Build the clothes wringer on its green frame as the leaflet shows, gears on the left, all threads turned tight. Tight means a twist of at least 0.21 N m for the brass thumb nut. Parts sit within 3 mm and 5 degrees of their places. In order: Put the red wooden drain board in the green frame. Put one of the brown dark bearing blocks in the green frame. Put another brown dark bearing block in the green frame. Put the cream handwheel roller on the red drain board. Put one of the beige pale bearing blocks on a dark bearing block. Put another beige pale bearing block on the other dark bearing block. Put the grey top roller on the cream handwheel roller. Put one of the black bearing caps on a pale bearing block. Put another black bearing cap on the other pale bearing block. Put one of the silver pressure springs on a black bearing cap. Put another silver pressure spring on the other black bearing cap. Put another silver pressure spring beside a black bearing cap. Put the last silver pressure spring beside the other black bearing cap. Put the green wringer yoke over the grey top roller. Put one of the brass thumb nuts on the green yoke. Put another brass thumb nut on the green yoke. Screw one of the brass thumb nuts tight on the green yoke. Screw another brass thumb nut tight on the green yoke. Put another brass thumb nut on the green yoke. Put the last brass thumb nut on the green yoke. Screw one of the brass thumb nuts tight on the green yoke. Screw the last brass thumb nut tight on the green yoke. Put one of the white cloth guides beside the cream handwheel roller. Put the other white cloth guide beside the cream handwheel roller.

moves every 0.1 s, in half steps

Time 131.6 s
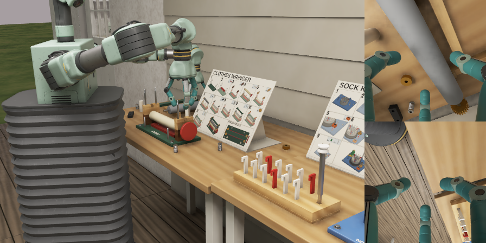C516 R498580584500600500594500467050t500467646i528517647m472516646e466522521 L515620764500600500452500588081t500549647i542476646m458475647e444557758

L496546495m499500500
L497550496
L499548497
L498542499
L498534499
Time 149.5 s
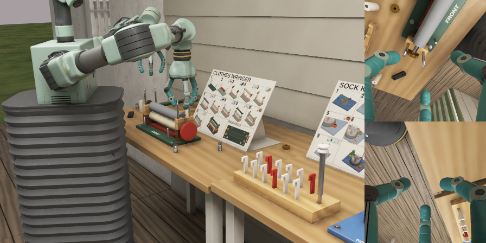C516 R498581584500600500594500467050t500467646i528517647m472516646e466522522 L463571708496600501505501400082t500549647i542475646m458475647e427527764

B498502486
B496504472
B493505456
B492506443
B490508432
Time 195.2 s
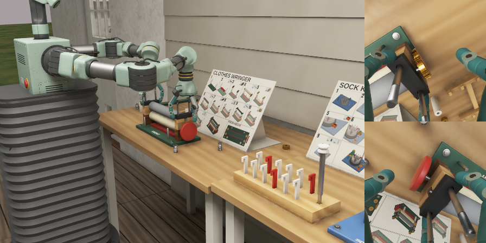C516 R501609648499600501448499586097t500442646i547530647m453531646e463557589 L456608722489598516448481583095t500558647i546471647m454471647e411550762

Ri500501500m499500500 Li492498500m507499500
Ri501500500m499500500 Li493498500m506499500
Lm505499500
Ri502499500m499499500 Li494498500
Ri503499500m498499500 Li495498500m504499500
Li496498500m503499500
Lm502498500
Li497498500m501498500
Li498498500
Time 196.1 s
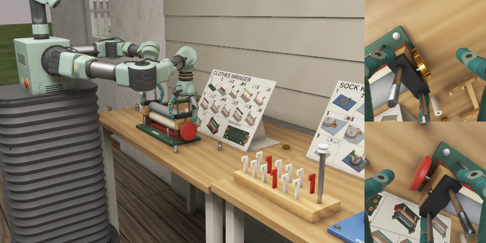C516 R502609648499600501448499586100t500442646i550529647m450529646e463557589 L456608722489598515448481583096t500558647i546471647m453471647e411550761

Lm500499500
Li499499500
Li500499499m500499500
Li501499499m499500500
hold
Li502500500m498500500
Li502501500m498500500
R497496501 Lm498501500
R497482501 L496482500i502501500
R498464499t500503500i499499500m502498500 L495462502t500499500i500501501m501501500
R507444481500502500500t500505500i495497500m506496500 L481442524
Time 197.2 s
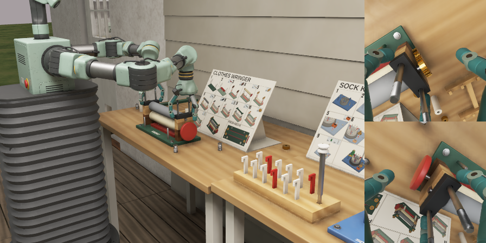C516 R502607648499600501448499586099t500443646i550529647m450529646e463556589 L457606722489598515448481583099t500558647i550471646m450471647e411549761

R519432458500504500500t500502500i499499500m502499500 L461434554499500497500t500497500i497502500m502501500
R532436438500506500500t500503500i496497500m503498500 L438432590497498496500t500494500i493505500m507504500
R538444430498508499500i496497500m504498500 L425432612497496496500t500499500i499501500m501501500
R543462434498512499500m505497500 L417436626496494498500t500497500i497502500m503502500
R544480444498516499500t500504500i496498500m505497500 L417442631496492498500i496502500m504502500
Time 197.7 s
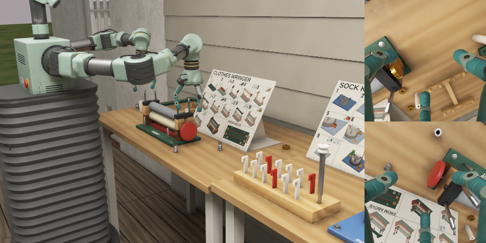C516 R508596637499600501452499588087t500447646i544525647m456525646e461549585 L446593739491599514446484583091t500554647i546474647m454473647e400540780

R544502457500522500500t500505500i496498500m505497500 L421458628495490497500i496502500
R543520473498524499500t500507500i496498500m504497500 L428476623495490497500t500496500i496502500m504502500
R539534486498526499500i496498500m504497500 L443502608496490495500t500495500i496502500m504503500
R536544496498526499500t500507500i494496500m504498500 L457524593496490495500t500493500i496503500m504503500
R532546498498526499500i496497500m504498500 L470538577494488495500t500494500i496503500m504503500e443546545
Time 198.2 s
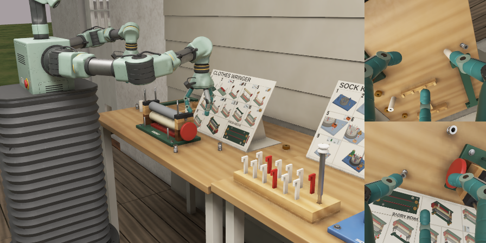C516 R517600631499600501468499595072t500455646i539522647m462521646e463551587 L432589764494599510440489579077t500547647i540477647m460477647e380539800

R531544496499524497500t500507500i494496500m504498500 L478542570494488495500t500493500i494504500m505502500
R530542493499522497500m504498500 L482540570496490495500i495502500m505502500
R531542489501518498500t500507500i493497500m506497500 L484538575496492495500t500493500i494503500m506504500
R532548485500518500500m504498500 L487544583496492495500i495503500m505503500
R535554484500518500500t500507500i493496500m506497500 L492556590496490495500t500493500i493504500m506504500
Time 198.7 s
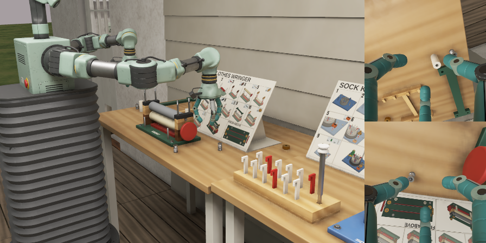C516 R525610629500600501483499598055t500465646i531518647m469518646e465556592 L429598779496600505434494575059t500538647i532481647m467481647e368547807

R537564485498520499500 L500578597496490495500t500495500i495503500m505503500
R539572486499520497500t500505500i495497500m506497500 L505598599496490495500t500495500i495503500m505503500
R533568488499518497500t500505500i495497500 L510608595496492495500t500495500i495503500m505503500
R528558490499516497500t500505500m504497500 L512608582496492495500t500495500i495503500m505503500
R517534493i497498500m504497500 L510590564496494495500t500495500i495503500m505503500
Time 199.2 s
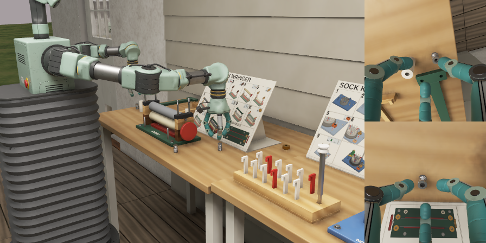C516 R532624626500600500496500600039t500473646i523513647m476515646e467562599 L431617798499600501429498571042t500529647i525486647m475485647e362559809

Rt500506498i491495496m508495497 L506568546497494496500t500496499i495503498m505503498
Rt500501500i499500500m501499500 L502540526t500488496i485509494m515509494
Rm500500501 Lt500498499i497502499m503502499
Rt500498501 Lt500494498i492504497m508504497
Lt500505502i507496503m493496503
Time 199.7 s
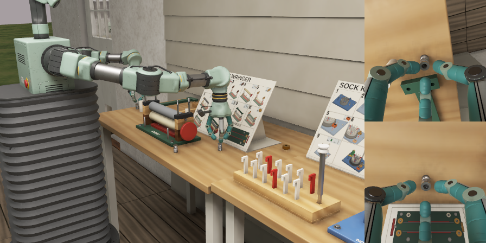C516 R534627626500600500498500600033t500476646i521512647m479512647e467563600 L432627804500600500427500569022t500522645i515491644m484491644e361565809

Ri501500500
L497498501t500504502i507496503
R496502503 L498502499
R495514504 L500516500
R495526504 L503526499
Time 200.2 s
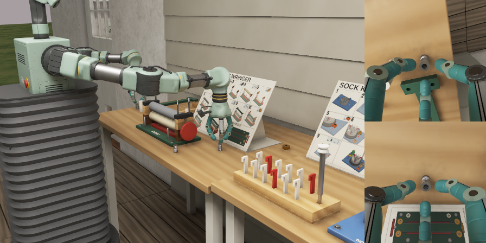C516 R534628626500600500498500600034t500475646i522512647m478512647e467564600 L432628804500600500427500569033t500525646i521488647m479488646e361565809

R496532503 L503534499
R497530501 L501530498
R497524501 L498524499
R496516500 L496516500
L496510500
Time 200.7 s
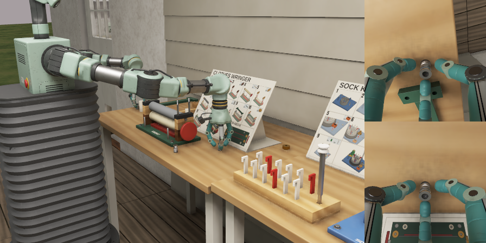C516 R534634626500600500498500600034t500475646i522512647m478512647e467567602 L433634804500600500427500569033t500525647i521488647m478488646e362569807

R496500500
hold
Rt500506500i494497500m505497500 Lt500493500i495503500m506503500
Rt500510500i491495500 Lt500490500m509505500
Rt500505500i495497500m505497500 Lt500495500i495503500m504502500
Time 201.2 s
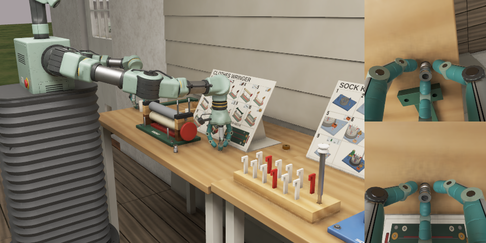C516 R534635626500600500498500600025t500480646i518510647m482511647e467567602 L433635804500600500427500569024t500519647i518490647m482490647e362569807

Rt500505500i495497500m505497500 Lt500495500i495503500m505503500
Rt500502499i497498498m504498498 Lt500498499i497502499m503502499
Rt500510496i487493493m512493493 Lt500490496i488507494m513507494
Rt500501500i497498499m503498499 Lt500498499i497502499m502501499
Rt500507497i490494496m510494496 Lt500494497i492505496m507504496
